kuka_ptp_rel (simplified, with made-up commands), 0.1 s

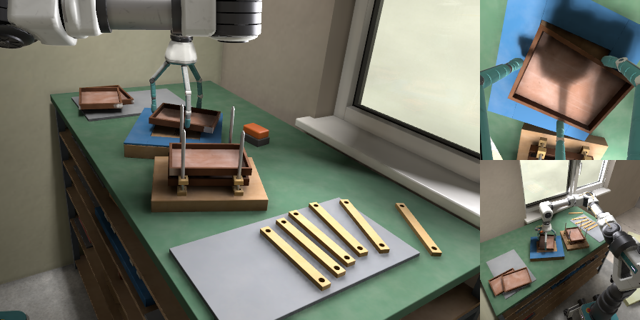R joints 63 97 -63 104 -87 84 -67, 384 -510 885, 1 2 -100, -27 -96 -2, 143, tips 0 -72 201, 69 41 200, -70 41 200. Torso joints 299. Base. Camera -730 -481 1290, 88 -17 -44, -15 -98 8

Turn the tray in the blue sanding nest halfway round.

PTP_REL {A1 -0.17, A2 0.16, A3 0.06, A4 0.03, A5 0.18, A6 -0.07, A7 -4.32}
GRIP(128.1)
